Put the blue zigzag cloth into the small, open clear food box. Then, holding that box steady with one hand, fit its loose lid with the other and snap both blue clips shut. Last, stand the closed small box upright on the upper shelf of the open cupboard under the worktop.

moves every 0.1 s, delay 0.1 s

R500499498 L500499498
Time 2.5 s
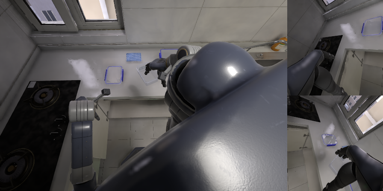C560 R515623345500600500428500569096t515488623i521606624m504606625r487607622l472604602e536631282 L435640309500600500572500431096t515512623i521394624m504394625r487393622l472396602e453629224

Rm500498500
Ri498500500m500481499r500489501l500498501 L500499499
Ri496500500m500456485r500458494l502476507
Ri495500500m502444462r502436467l506446496
Ri496500500m502457456r503447447l507438468
Rm502480467r502475452l504460454
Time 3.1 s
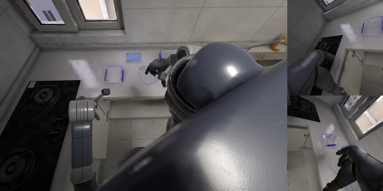C560 R515623345500600500428500569077t515488623i517605624m505554601r488552605l475565606e536631282 L435640309500600500572500431096t515512623i521394624m504394625r487393622l472396602e453629224

hold
Rm500498493l501500485
Rt500501500i500497501m500500495r500500498l501500494
R498496510500504502500t500509501i500486501l501500496
R495490526500510504500t500512501i500484501e516496523
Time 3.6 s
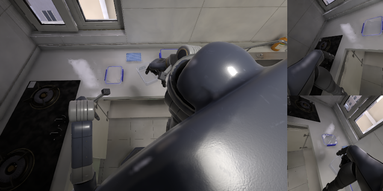C560 R515623345499600500429500570070t515489623i515604624m506543575r490540567l479539562e536631282 L435640309500600500572500431096t515512623i521394624m504394625r487393622l472396602e453629224

R493486540500514507500t500515501i500487500
R491483550500517509500t500513500i500488500
R490481553500519509500t500513500i500487500
R489481554500520509500t500513500i500494500
R489481554500520509500t500505500i500495500 L500500498
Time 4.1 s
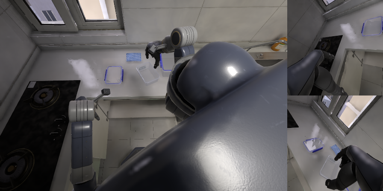C560 R510615370486599500453493588037t515509624i515580625m506543574r490540567l479539560e547626301 L435640309500600500572500431096t515512623i521394624m504394625r487393622l472396602e452629223

R490480553500520509500t500503500i500497500
R490480553501520509500t500502500e501481535
R490481553501520509500t500503500
R490481553501520509500i500497500r500500499
R490481554501520510500t501510499i501489499m500500498r500500498l500500498
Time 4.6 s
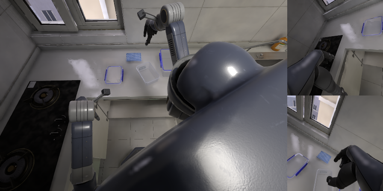C560 R503603404469595509494489599029t515516624i516576625m506543574r490540566l479539560e547613326 L435640309500600500572500431096t515512623i521394624m504394625r487393622l472396602e453629223

R490481553500520509500t500504500i500496500m501500500r500500499l500500499
R490481553500520509500t499500500i499503500m500500501l500500501
R490481553501520509500r500500501l500500501e483470529
R490482552500520509500e481467527
R491483549500519508500t500499500e478466525
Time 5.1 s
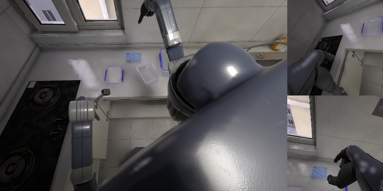C560 R496593435458588521532493595027t515518624i515576625m506543574r490540566l478539560e537597342 L435640309500600500572500431096t515512623i521394624m504394625r487393622l472396602e453629223

R491484545501518507500e477465522
R493485540501516506500
R494487535501514506500
R496489529500512505500
R497491523500510504500
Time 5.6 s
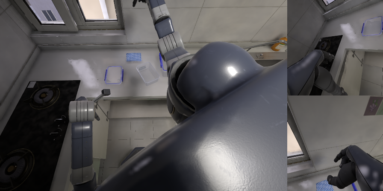C560 R492586456454583531555499584027t515518624i515576625m506543574r490540566l478539560e528581350 L435640309500600500572500431096t515512623i521394624m504394625r487393622l472396602e453629223

R499494514501507502500
hold
R503499499
hold
hold
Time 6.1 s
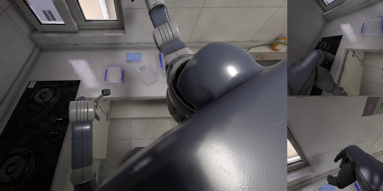C560 R491584462455582535561500579027t515518624i515576625m506543574r490540566l478539560e522572353 L435640309500600500572500431096t515512623i521394624m504394625r487393622l472396602e453629223

hold
hold
R500499496
hold
R501498497
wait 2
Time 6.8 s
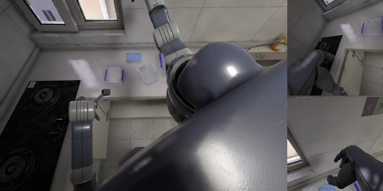C560 R491584461455582535562500579027t515518624i515576625m506543574r490540566l478539560e523573353 L435640309500600500572500431096t515512623i521394624m504394625r487393622l472396602e453629223

hold
R500501498 L500501498
R500503497e499503500 L500504498e500504501
R500507497e499506500 L500507498e500508502
R500510498e499509501 L500510499e500511502
R500512498e499512501 L500513499e500514502
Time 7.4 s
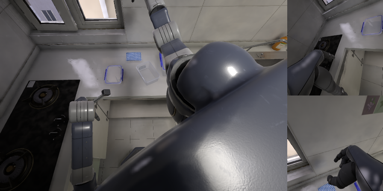C560 R491584461455582535561500579027t515518624i515576625m506543574r490540566l478539560e523572353 L435640308500600500572500431096t515512623i521394624m504394625r487393622l472396602e453629223

R500515498e499515500 L500516499e500517502
R501518498e498518500 L500519498e499519501
R501521498e498520500 L500522498e499520500
R500524497e499522500 L500524498e500521498
R500522497e499520500 L500523499e500520499
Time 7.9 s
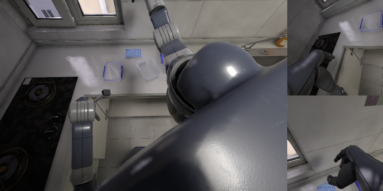C560 R491585461455582535561500579027t515518624i515576625m506543574r490540566l478539560e523572353 L435641309500600500572500431096t515512623i521394624m504394625r487393622l472396602e453628222

R500518498e499517500 L500519499e500519501
R500517498e499516501 L500518498e500519502
R500519498e499518500 L500520498e500520501
R500520498e498519500 L500520498e500520501
R500518498e498518500 L500518499e500520502
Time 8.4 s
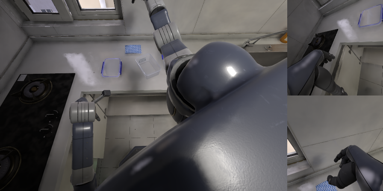C560 R491586462455582535562500579027t515518624i515576625m506543574r490540566l478539560e523572353 L435642309500600500572500431096t515512623i521394624m504394625r487393622l472396602e453629222

R500518498e499518500 L500519499e500520502
R500519498e499519500 L500520499e500520501
R501518498e499519500 L500520498e500520501
R500519497e499519500 L500520498e500520501
R500518497e499519500 L500519498e499520501
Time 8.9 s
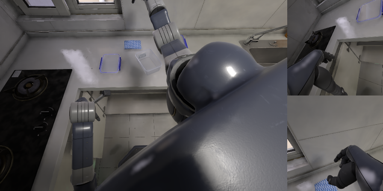C560 R491585462455582535561500579027t515518624i515576625m506543574r490540566l478539560e523572353 L435642309500600500572500431096t515512623i521394624m504394625r487393622l472396602e453629222

R500518498e498518500 L500519499e499520502
R500519498e498518500 L500520499e500520501
R500520498e499518500 L500520499e500520501
R500519498e499518500 L500519499e500520501
R501518498e499518500 L500518499e500520501
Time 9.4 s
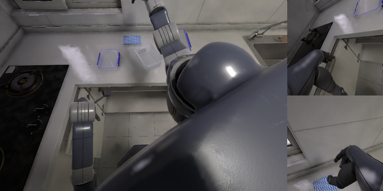C560 R491586461455582535561500579027t515518624i515576625m506543574r490540566l478539560e523573353 L435642309500600500572500431096t515512623i521394624m504394625r487393622l472396602e453629222

R500517498e499518500 L500518498e500519501
R500518498e499517500 L500519498e500519501
R500518498e499517500 L500519499e500519501
R500517498e498517500 L501519499e500519501
R500517498e498517500 L501518499e500519501
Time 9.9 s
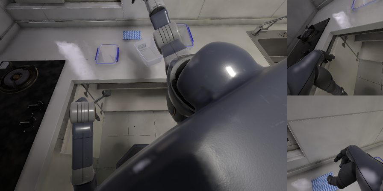C560 R491586461455582535561500579027t515518624i515576625m506543574r490540566l478539560e523573353 L435642309500600500572500431096t515512623i521394624m504394625r487393622l472396602e453629222

R500517498e499517500 L500518499e500519501
R501517498e499517500 L500517499e499519502
R501518498e499518500 L500519499e499520501
R500520498e499519500 L500520499e500520500
R500519498e499518500 L500519498e500520500
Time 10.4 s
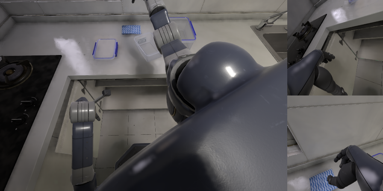C560 R491585461455582535561500579027t515518624i515576625m506543574r490540566l478539560e523572353 L435641309500600500572500431096t515512623i521394624m504394625r487393622l472396602e453628222

R500518498e499517500 L500519498e500520501
R500517498e498518501 L500519499e500520501
R500519499e498519500 L500520499e500520501
R500520499e499519500 L500520499e500520501
R500519498e499519500 L500520499e500520501
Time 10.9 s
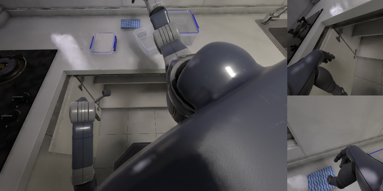C560 R491586462455582535561500579027t515518624i515576625m506543574r490540566l478539560e523572353 L435642309500600500572500431096t515512623i521394624m504394625r487393622l472396602e453629222

R500518498e499518500 L500519499e500520501
R500518498e499518500 L500518499e500520501
R500518498e499518500 L500519499e500520501
R500518498e499518500 L500519499e500520501
R500517498e499518500 L500518499e500520501
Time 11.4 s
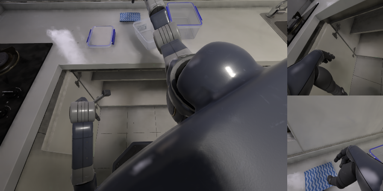C560 R491585462455582535561500579027t515518624i515576625m506543574r490540566l478539560e523572353 L435641309500600500572500431096t515512623i521394624m504394625r487393622l472396602e453628222

R501514498e499516501 L500515499e499519503
R501511499e498513501 L500511499e499517504
R500508499e498508501 L500508499e500511502
R499504498e499504500 L500505499e500506501
R500501498
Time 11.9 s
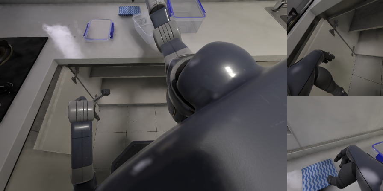C560 R491584462455582535561500579027t515518624i515576625m506543574r490540566l478539560e523572353 L435640309500600500572500431096t515512623i521394624m504394625r487393622l472396602e453629223

hold
L500500499
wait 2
R498510503
R497521508
R497525509
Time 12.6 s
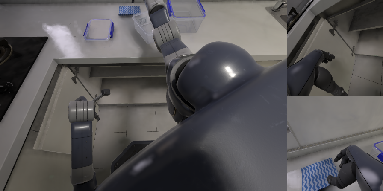C560 R490589464455582535561500579027t515518624i515576625m506543574r490540566l478539560e521572353 L435640309500600500572500431096t515512623i521394624m504394625r487393622l472396602e453629223

R497523507
R498520504
R499517501
R500514500
R500510499
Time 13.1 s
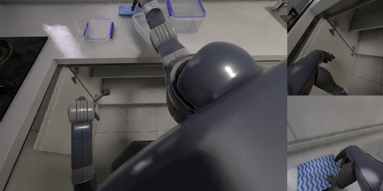C560 R490599466455582535561500579027t515518624i515576625m506543574r490540566l478539560e519573353 L435640309500600500572500431096t515512623i521394624m504394625r487393622l472396602e453629223

R500505498
R500501498
hold
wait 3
R500498499
hold
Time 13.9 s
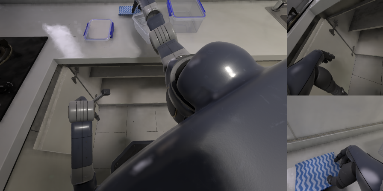C560 R489601467455582535561500579027t515518624i515576625m506543574r490540566l478539560e519574352 L435640309500600500572500431096t515512623i521394624m504394625r487393622l472396602e453629223

hold
hold
R500499498
R500500498
R500502498
R500502498
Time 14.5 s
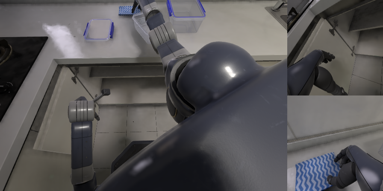C560 R489602467455582535561500579027t515518624i515576625m506543574r490540566l478539560e519573353 L435640309500600500572500431096t515512623i521394624m504394625r487393622l472396602e453629223

R500502498
R500502498
R500502498
R501502498
R501502498
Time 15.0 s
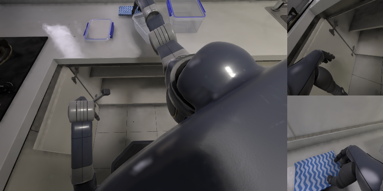C560 R489604467455582535561500579027t515518624i515576625m506543574r490540566l478539560e519574352 L435640309500600500572500431096t515512623i521394624m504394625r487393622l472396602e453629223

hold
R500501499
Rt499499500
hold
hold
R500501498t499505500i500496500
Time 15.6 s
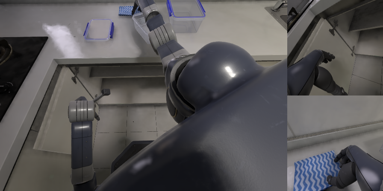C560 R489604467455582535561500579027t515517624i515576625m506543574r490540566l478539560e519574353 L435640309500600500572500431096t515512623i521394624m504394625r487393622l472396602e453629223

R500502498
Ri500496500
Rt499505500i500496500
Ri500496500
R500503499t499505500i500496500
Rt499505500i500495500
Rt499506500
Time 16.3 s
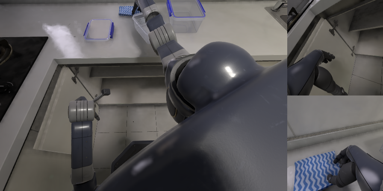C560 R489604467455582535561500579021t516520625i515571625m506543574r490540566l478539560e519574353 L435640309500600500572500431096t515512623i521394624m504394625r487393622l472396602e453629224

Rt499506500i500495500
Rt499507499i500495500
Rt499507499i500495500
Rt498507499i500495500
R501503498499501500500t498505500i500494500
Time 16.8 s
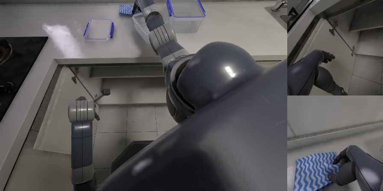C560 R489604467455582536561500579013t517526625i516565626m506543574r490540566l478539560e519574353 L435640309500600500572500431096t515512623i521394624m504394625r487393622l472396602e453629224

Rt499504500i500494500
Rt499504500i500493500
R500504498t499506500i501493500
Ri501492499
Rt499506500i501491499
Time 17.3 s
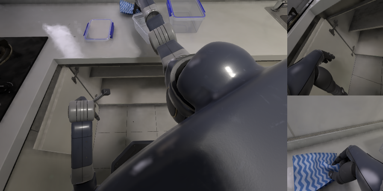C560 R489604467455582536562500578004t516531625i516559627m506543574r490540566l478539560e519574353 L435640309500600500572500431096t515512623i521394624m504394625r487393622l472396602e453629224

Rt499507499i501493498
Rt499507499
Rt498508499i500496499
hold
Rt498508499
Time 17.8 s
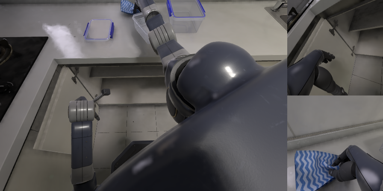C560 R489604467454582535562500579000t517536625i517552626m506543574r490540566l478539560e519574353 L435640309500600500572500431096t515512623i521394624m504394625r487393622l472396602e453629224

Rt498510499i501495499
R501504499t499513496i501491497m500500499
Rt501528488i505476489m500500497r500501498l501500498
Rt503541478i508463478r500500497
R501504499t504544475i509461475m500500497l501501497
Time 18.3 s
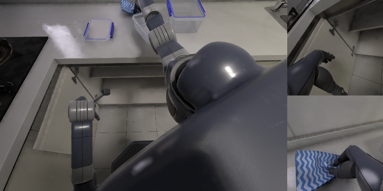C560 R489604467454582535562501579000t517537626i517552626m506543573r490540566l478539559e519574353 L435640309500600500572500431096t515512623i521394624m504394625r487393622l472396602e453629224

Rt504544476m500500497r500500497
Rm500500497r500500497l501501498
Rm500500497l500500498
Rm500500497r500500497l500500498
Rm500500497l500500498
Rm501500497r500501497l500501498
Rm501500497l500501498
Rr500501498l500501498
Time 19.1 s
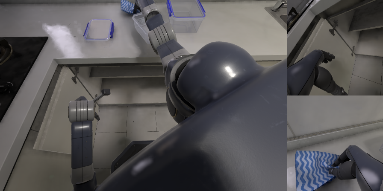C560 R489604467454582535562501579000t517537626i517551626m506544565r490540559l478541553e519574353 L435640309500600500572500431096t515512623i521394624m504394625r487393622l472396602e453629224

Rm500501498r500501498l500501498
hold
Rr500501499
Rr500502499
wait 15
R501502499 L500498499
R501498499e500496500 L500494499e500495500
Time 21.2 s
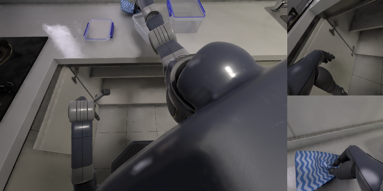C560 R489604467454582535562501579000t517537626i517551626m507545563r490543556l478542551e519574353 L435640309500600500572500431096t515512623i521394624m504394625r487393622l472396602e453629224

R501493499e500491500 L500489500e500489500
R501485498t504543477i508462476e500485500 L500485499e500484500
R500478498t503536483i507469483m500501499e499481500 L500481498e500481500
R500474498t501528489i504476489m500501498r499501499l500501499e499478500 L500477498e500479502
R500473498t501524490i504480491m500501499e499477501 L500474499e500479504
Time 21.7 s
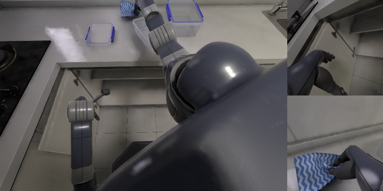C560 R489604467455582535562500578000t516537626i517551626m507545562r490543556l478542551e519574352 L435639309500600500572500431096t515512623i521394624m504394625r487393622l472396602e453629224

R500476498t501524491e499478500 L500477500e500480503
R500479498l501499500e499479500 L500480499e500480501
R500481498r500499501e499480500 L500482499e500480499
R500480498e499480500 L500481499e499480499
R500478498m500499501e499479500 L500480499e499480501
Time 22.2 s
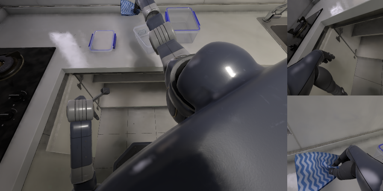C560 R489604467455582535562500578000t516537626i517552626m507546562r490543555l478542550e519575352 L435638309500600500572500431096t515512623i521394624m504394625r487393622l472396602e453630224

R500479498e499479500 L500480499e500480501
R500478498e499479500 L500479499e500480501
R501479498e499479500 L500480499e500480500
R500478498e499478500 L500479499e500480500
R500479498e499479500 L501480498e500480500
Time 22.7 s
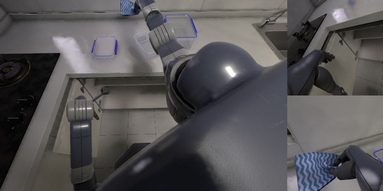C560 R489603467455582535562500578000t516537626i517552626m507545563r490543556l478542550e519575352 L435638309500600500572500431096t515512623i521394624m504394625r487393622l472396602e453630224

R500480498e498480500 L500481498e500480500
R500480498e498479500 L500481499e500480500
R500479498e499478500 L500480499e500479501
R500478498e499478500 L500479499e500479501
R501478498e499478500 L500478499e500479501
